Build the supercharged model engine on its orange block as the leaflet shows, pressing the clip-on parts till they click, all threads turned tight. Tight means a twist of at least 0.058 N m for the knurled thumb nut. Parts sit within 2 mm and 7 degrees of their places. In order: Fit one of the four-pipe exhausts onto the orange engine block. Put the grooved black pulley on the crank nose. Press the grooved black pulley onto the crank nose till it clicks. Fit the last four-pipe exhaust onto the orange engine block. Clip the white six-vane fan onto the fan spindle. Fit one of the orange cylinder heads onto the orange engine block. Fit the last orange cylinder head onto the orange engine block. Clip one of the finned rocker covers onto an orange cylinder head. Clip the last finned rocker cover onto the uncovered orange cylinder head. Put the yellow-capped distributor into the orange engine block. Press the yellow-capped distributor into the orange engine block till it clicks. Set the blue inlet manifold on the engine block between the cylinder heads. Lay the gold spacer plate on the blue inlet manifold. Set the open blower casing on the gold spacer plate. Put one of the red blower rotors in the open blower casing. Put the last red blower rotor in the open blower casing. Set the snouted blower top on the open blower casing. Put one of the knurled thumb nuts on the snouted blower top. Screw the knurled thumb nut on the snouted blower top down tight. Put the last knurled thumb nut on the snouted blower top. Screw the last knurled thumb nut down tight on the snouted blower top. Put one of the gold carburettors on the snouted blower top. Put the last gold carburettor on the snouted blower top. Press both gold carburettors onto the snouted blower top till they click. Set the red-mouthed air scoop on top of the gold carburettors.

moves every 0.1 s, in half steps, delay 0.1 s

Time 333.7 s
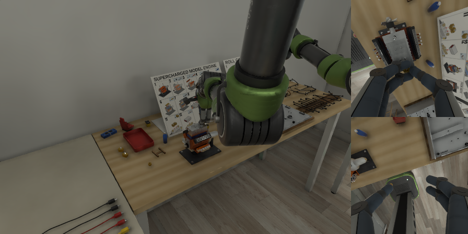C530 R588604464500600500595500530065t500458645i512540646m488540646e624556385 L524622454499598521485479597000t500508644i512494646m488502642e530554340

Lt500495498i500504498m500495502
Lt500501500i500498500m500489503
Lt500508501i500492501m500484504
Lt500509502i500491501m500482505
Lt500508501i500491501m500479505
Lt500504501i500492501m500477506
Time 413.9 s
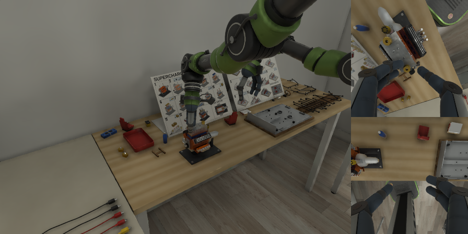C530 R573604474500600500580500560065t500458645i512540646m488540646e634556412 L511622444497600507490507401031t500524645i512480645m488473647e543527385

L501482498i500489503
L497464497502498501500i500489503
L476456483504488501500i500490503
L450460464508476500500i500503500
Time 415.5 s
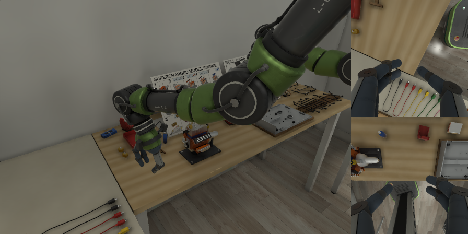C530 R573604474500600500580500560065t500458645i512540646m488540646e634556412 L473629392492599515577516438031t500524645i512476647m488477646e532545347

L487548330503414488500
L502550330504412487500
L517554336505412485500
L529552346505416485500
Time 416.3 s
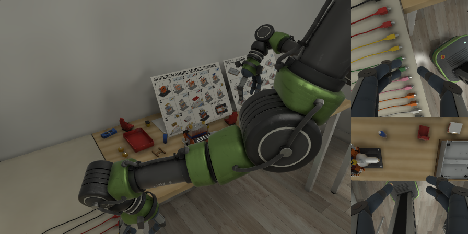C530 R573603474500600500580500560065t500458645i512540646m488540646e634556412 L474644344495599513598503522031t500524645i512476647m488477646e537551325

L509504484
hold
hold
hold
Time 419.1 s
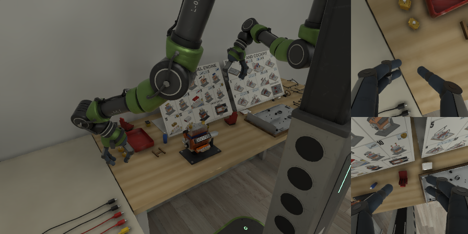C530 R571604530500600500594500535065t500458645i512540646m488540646e613556453 L440646428499599514600500504031t500524645i512476647m488477646e496551395

B537496475
B529497480
B520498486
B512499492
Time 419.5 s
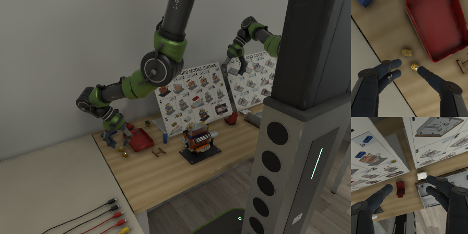C530 R574604545500600500596500528065t500458645i512540646m488540646e609556465 L435646453500599514600500497031t500524645i512476647m488477646e489551415

hold
hold
hold
hold
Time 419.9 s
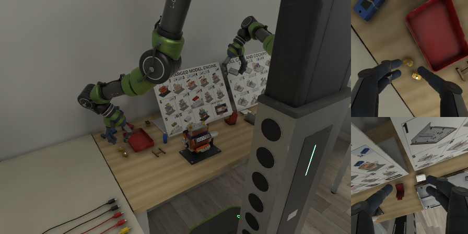C530 R575603547500600500596500527065t500458645i512540646m488540646e609556467 L435646457501599514600500495031t500524645i512476647m488477646e487551419

hold
hold
hold
hold
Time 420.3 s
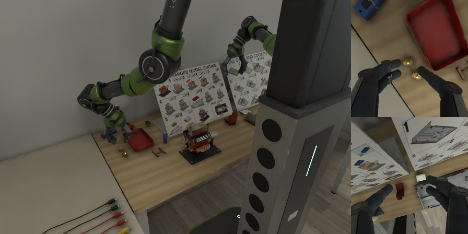C530 R575604547500600500596500527065t500458645i512540646m488540646e609556467 L434646457501599514600500495031t500524645i512476647m488477646e487551419

hold
L499498510500502500500
L497498524500504500500
L497498526
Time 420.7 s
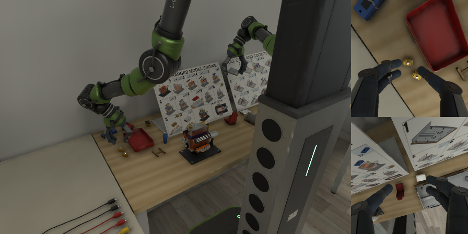C530 R575603547500600500596500527065t500458645i512540646m488540646e609556467 L434646457501599514600500495031t500524645i512476647m488477646e487551419

hold
hold
hold
L501496498
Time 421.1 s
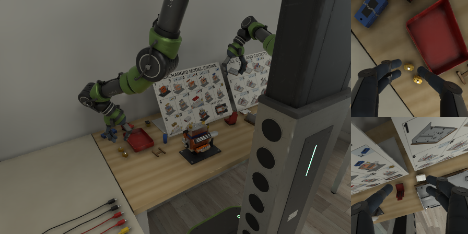C530 R574604547500600500596500527065t500458645i512540646m488540646e609556467 L434646461501599514600500493031t500524645i512476647m488477646e485550421

hold
B499500499
B491503494
B477509486
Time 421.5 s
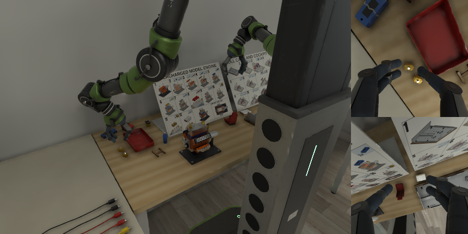C530 R575603547500600500596500527065t500458645i512540646m488540646e609556467 L434645461501599514600500493031t500524645i512476647m488477646e485550421

B463515478
B457517474
B459516475
B469512482
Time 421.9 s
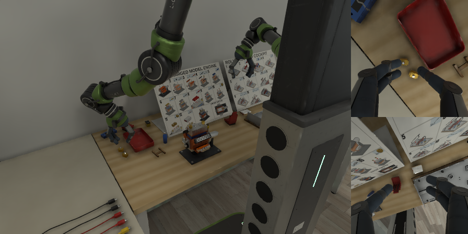C530 R584604534500600500598500522065t500458645i512540646m488540646e613556451 L438645455502599513599500488031t500524645i512476647m488477646e488551412

B485506491
hold
hold
hold
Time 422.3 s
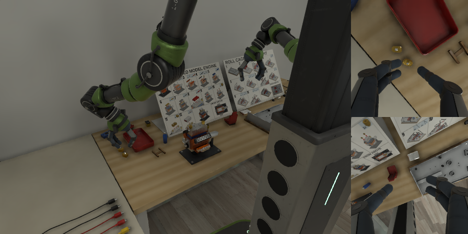C530 R589603522500600501598500518065t500458645i512540646m488540646e616555442 L441645449502599515599500485031t500524645i512476647m488477646e488550407

hold
hold
hold
hold
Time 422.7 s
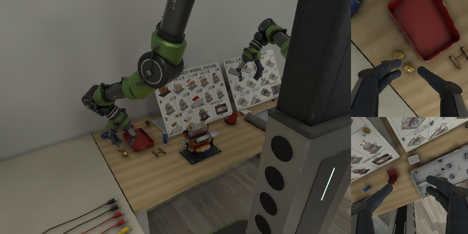C530 R589604525500600500598500518065t500458645i512540646m488540646e615556441 L441645451502599513599500485031t500524645i512476647m488477646e489550407

hold
hold
hold
hold
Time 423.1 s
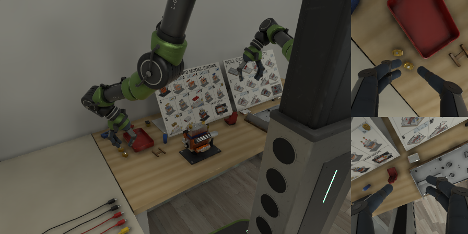C530 R589604524501600500598499518065t500458645i512540646m488540646e615556442 L441645451502599514599500485031t500524645i512476647m488477646e488550407

hold
hold
L494502515515520513500t500504500i500496499m500496500
L486508533530542525500
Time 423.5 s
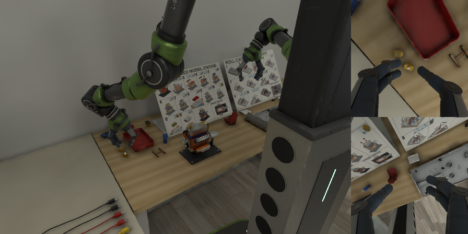C530 R589603524500600500598500518065t500458645i512540646m488540646e615556441 L441645450502599514599500484031t500524645i512476647m488477646e488550407

L482508547542562535500i500497500
L485504550545572538500
L491496545543576540500
L498490541540578541500
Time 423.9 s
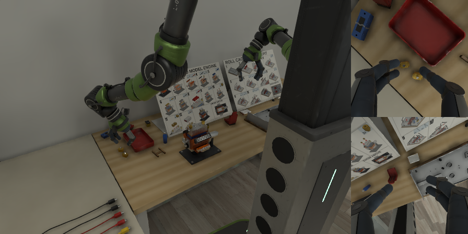C530 R589604524500600500598500518065t500458645i512540646m488540646e615556442 L438646457494595532590519462038t500528645i512473646m488473646e491551405

L504486537536580540500
L509484532534582539500
L515484527530584540500
L519484522526584539500
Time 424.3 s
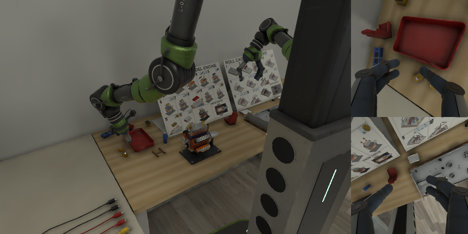C530 R589603524500600500598500518065t500458645i512540646m488540646e615556442 L438645464493584553561546436038t500528645i512473647m488473646e496553403

L524484517522586540500
L526484510517586541500
L529488502513588539500
L528490496509588540500
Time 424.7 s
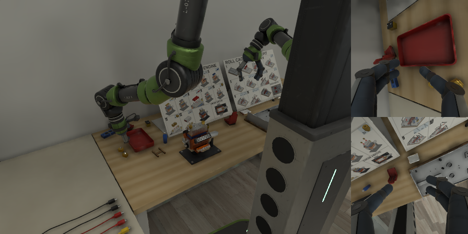C530 R589604524500600500598500518065t500458645i512540646m488540646e615556442 L441642467504576565517563424038t500528645i512473647m488473646e502554400

L528492489505588539500
L528494483503588540500
L524498476499588539500
L521502473496588541500
